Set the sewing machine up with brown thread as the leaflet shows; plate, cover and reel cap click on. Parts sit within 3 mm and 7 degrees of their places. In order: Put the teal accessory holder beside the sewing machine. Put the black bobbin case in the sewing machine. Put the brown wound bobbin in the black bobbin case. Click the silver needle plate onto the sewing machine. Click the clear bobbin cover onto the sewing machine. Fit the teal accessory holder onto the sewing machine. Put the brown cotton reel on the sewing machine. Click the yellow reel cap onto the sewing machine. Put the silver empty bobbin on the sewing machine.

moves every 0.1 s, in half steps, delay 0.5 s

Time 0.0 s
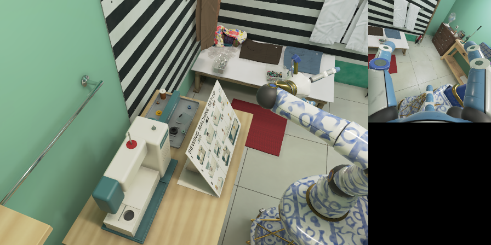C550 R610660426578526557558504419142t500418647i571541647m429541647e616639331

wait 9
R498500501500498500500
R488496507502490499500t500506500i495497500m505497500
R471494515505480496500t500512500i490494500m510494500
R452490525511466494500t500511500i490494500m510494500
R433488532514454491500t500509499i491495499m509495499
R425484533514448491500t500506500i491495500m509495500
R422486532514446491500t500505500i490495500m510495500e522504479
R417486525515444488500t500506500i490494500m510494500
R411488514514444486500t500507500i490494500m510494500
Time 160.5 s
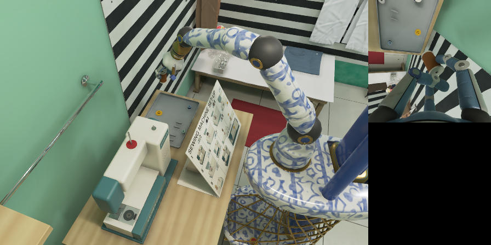C550 R477695477460589522421454541035t500528603i521511648m478512648e560619410

R474454392500482500500
R469464390500482500500
R464474389500482500500
R461484386499480498500
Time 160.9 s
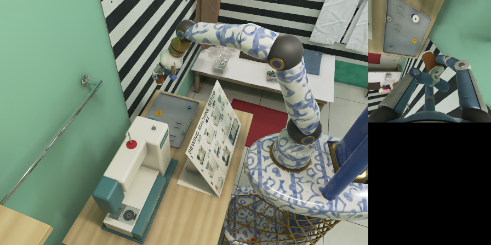C550 R475680457458589517417455534035t500529603i521511648m478512648e569614402

R458490390497480499500
R457494388498482501500
R459496392500484500500
R459502393500484500500
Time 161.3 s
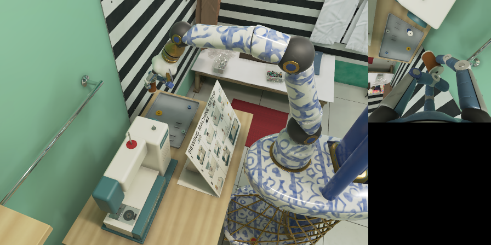C550 R469672434456589512414455523035t500528603i521511648m478512648e572612397

R461508410498488501500
R469512429498492501500
R480510452500494500500
R488506468
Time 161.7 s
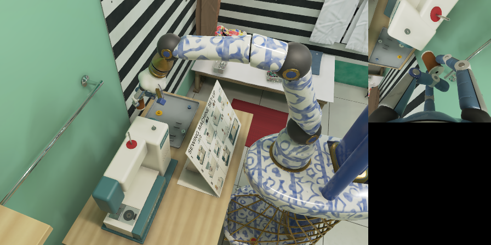C550 R461670410456590506411455511035t500529603i521511648m478512648e568614392

R495504487499498503500
hold
hold
hold
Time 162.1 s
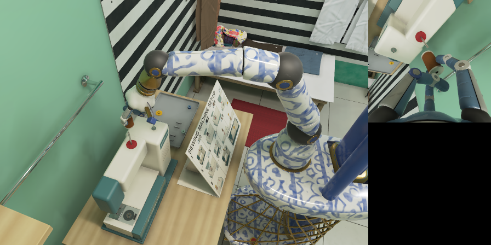C550 R454672394456590503410456505035t500529603i521511648m478512648e562618387

hold
hold
hold
hold
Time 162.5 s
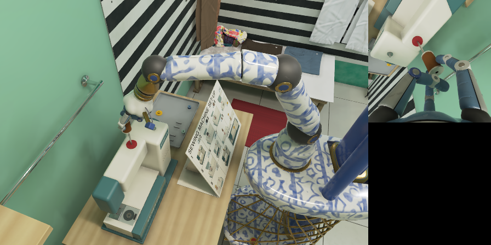C550 R453673392455589502411455505035t500529603i521511648m478512648e562618387

hold
R501500502
R500504504
R500506504
R499508503
R499508503
R499508503
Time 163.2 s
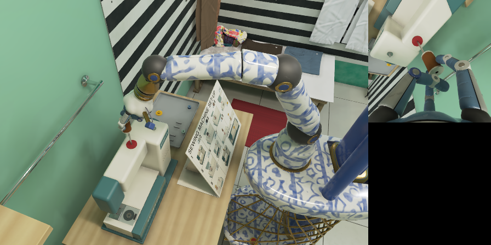C550 R453673392455589502411455505035t500529603i521511648m478512648e562618387

R501508504
R501506502
R499506503
R499510503e499502492
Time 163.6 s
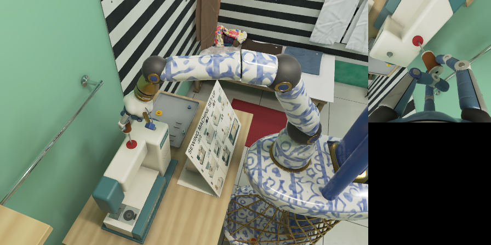C550 R453674393455589502411455505035t500529603i521511648m478512648e562618387

R500510500
R502510499
R502510499
R500500500
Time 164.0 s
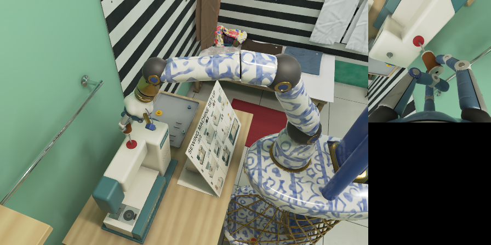C550 R453676394455589502411455505035t500528603i521511648m478512648e562618387

hold
hold
hold
hold
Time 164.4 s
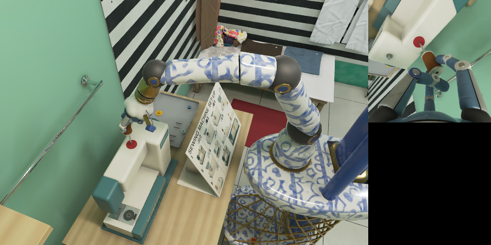C550 R453678394455589502411455505036t500529603i521512648m479513648e562618386

hold
hold
R500498500
R502496499
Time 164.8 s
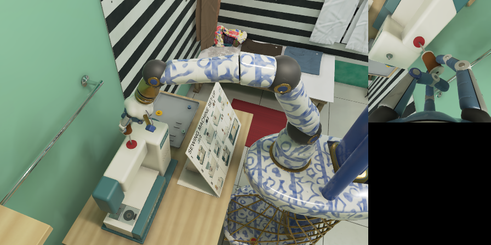C550 R453678394455589502411455505036t500528603i521512648m478513648e562618386

hold
R504498499
R504502499
R502506499
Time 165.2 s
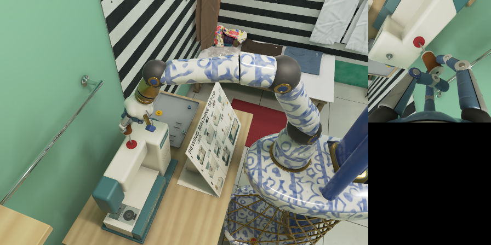C550 R453678394455589502411455505036t500529603i521512648m478513648e562618386

R500508500
R500510500
R502510499
R502510499
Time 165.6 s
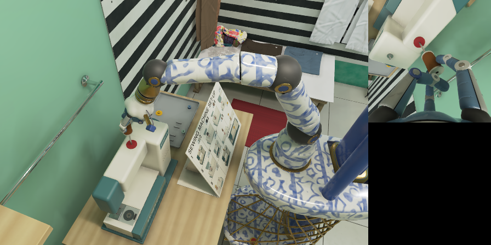C550 R454677393455589502411455505036t500529603i521511648m479513648e562618386

hold
hold
hold
R500506500
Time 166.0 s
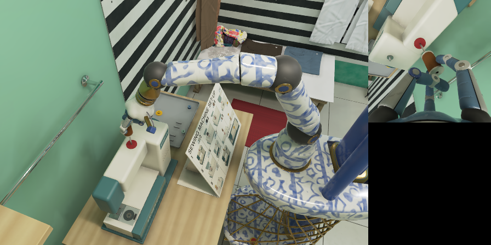C550 R454680393455589502411455505036t500529603i521511648m478513648e562618386

R500516500
R501528502
R501536502
R500540500
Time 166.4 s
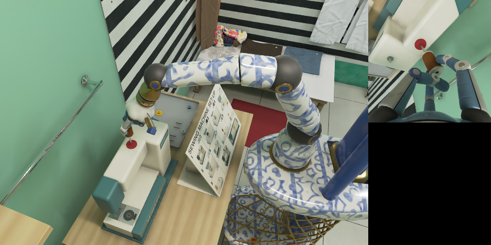C550 R454680393455589502411455505036t500529603i521511648m478513648e562618386

R500540500
R502538499
R502532499
R502524499
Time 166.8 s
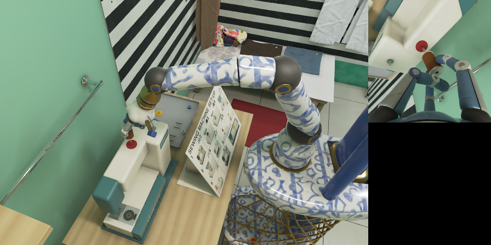C550 R454686393455589502411455505036t500528603i521511648m478513648e562618385

R500514500
R500506500
hold
hold
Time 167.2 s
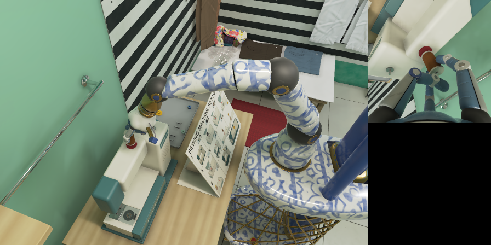C550 R454694393455589502411455505036t500529603i521511648m478513648e560619385

hold
Ri504502499m496503500
Rm497502499
Rm496502499
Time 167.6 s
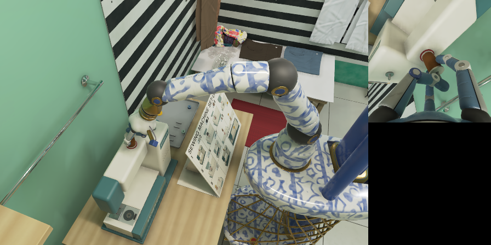C550 R454696393455589502411455505036t500529603i521511648m478513648e560619385

Ri505503500m495502500
Ri505504500m495503500
hold
hold
hold
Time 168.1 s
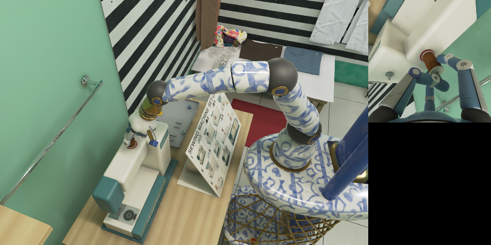C550 R454696393455589502411455505040t500529603i524513647m476514647e560619385

hold
hold
hold
R500492500
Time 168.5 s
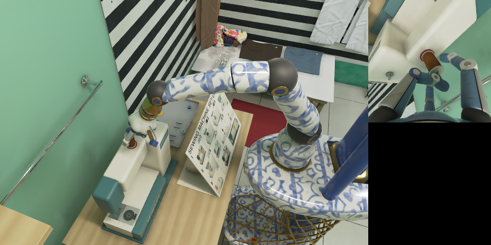C550 R454696393455589502411455505048t500529603i529517647m471517647e560619385

R500480500
R500462500
R501450502
R503446503
R509448512
R518448540501504502500
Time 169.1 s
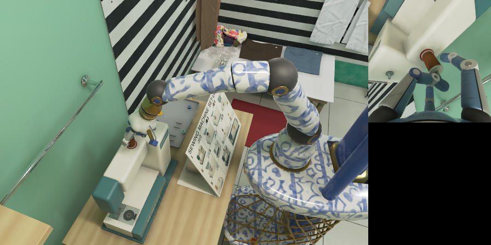C550 R454694393455589502411455505048t500528603i529517647m471517647e560619385

R526448574501508504500
R531464599502510506500
R534484611500512506500
R533498616500514506500
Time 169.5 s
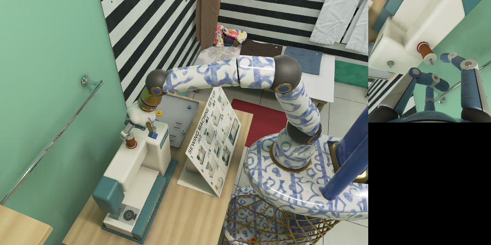C550 R454683394455589502411455505048t500529603i529517647m471517647e563617386

R533504616502514506500
R531512616502514506500
R527522616501512504500
R523536611501510504500e487506522
